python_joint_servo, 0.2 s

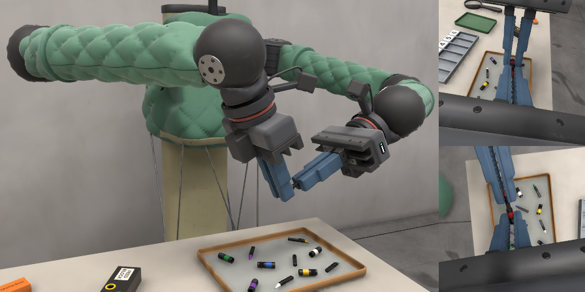R joints 95 42 -93 70 -64 81 -68, 961 -283 112, -3 42 -91, 100 9 0, 8. L joints 80 12 -79 67 123 -42 122, 958 -243 119, 8 -90 -42, -99 -4 -9, 4. Torso joints 522. Camera 1434 -595 311, -89 40 -23, 41 91 0
right.servo_j([1.651, 0.725, -1.630, 1.224, -1.120, 1.405, -1.192])
right.gripper.move(0.008)
left.servo_j([1.401, 0.217, -1.377, 1.166, 2.142, -0.741, 2.138])
left.gripper.move(0.004)
torso.move(0.522)

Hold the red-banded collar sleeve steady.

right.servo_j([1.652, 0.724, -1.628, 1.226, -1.118, 1.405, -1.190])
right.gripper.move(0.000)
left.servo_j([1.399, 0.208, -1.377, 1.157, 2.139, -0.738, 2.137])
left.gripper.move(0.000)
